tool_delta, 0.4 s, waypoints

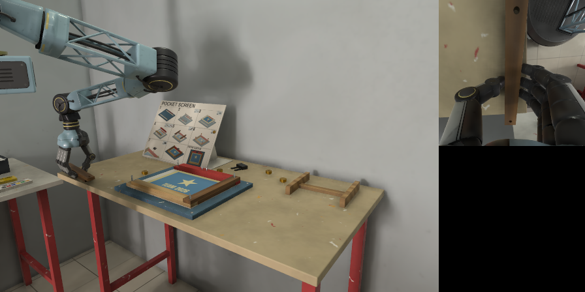R -594 408 1249, 1 100 0, -73 1 -69, 24, tips 0 -23 175, 30 23 178, 0 23 178, -30 24 177. Camera 433, -1 25 97, 100 2 0

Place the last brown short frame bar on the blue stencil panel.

R517489431500500510485t500526488i500483495m500483495r500485495
